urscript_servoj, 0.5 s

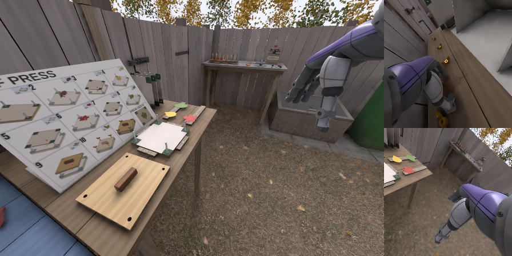R joints 128 43 -48 119 75 -116 63, 482 -152 222, 0 0 -100, 100 0 0, 96, tips 15 -12 123, 21 106 124, 4 106 125, -13 107 122. L joints 115 81 -78 44 116 -66 -51, 479 658 2, -1 -3 -100, -99 15 0, 36, tips 15 -12 112, 15 -82 113, 6 -43 74, -10 -40 66. Torso joints 277. Base. Head 12 35. Camera 210 18 336, 80 17 -57, 21 -98 0
servoj([2.2413, 0.7450, -0.8358, 2.0694, 1.3088, -2.0223, 1.1032]) # right
rq_move(0) # right
set_thumb([0.015, -0.012, 0.123]) # right
set_index([0.021, 0.106, 0.124]) # right
set_middle([0.004, 0.106, 0.125]) # right
set_ring([-0.013, 0.107, 0.122]) # right
servoj([2.0114, 1.4194, -1.3566, 0.7750, 2.0330, -1.1595, -0.8927]) # left
rq_move(159) # left
set_thumb([0.015, -0.012, 0.112]) # left
set_index([0.015, -0.082, 0.113]) # left
set_middle([0.006, -0.043, 0.074]) # left
set_ring([-0.010, -0.040, 0.066]) # left
set_torso([0.277])
set_base([0.000, 0.000, 0.0000])
set_head([0.2112, 0.6108])

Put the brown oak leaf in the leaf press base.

servoj([2.2417, 0.7442, -0.8363, 2.0684, 1.3083, -2.0224, 1.1028]) # right
servoj([1.9907, 1.4184, -1.3584, 0.7734, 2.0497, -1.1448, -0.9029]) # left
rq_move(178) # left
set_thumb([0.017, -0.017, 0.106]) # left
set_index([0.016, -0.077, 0.107]) # left
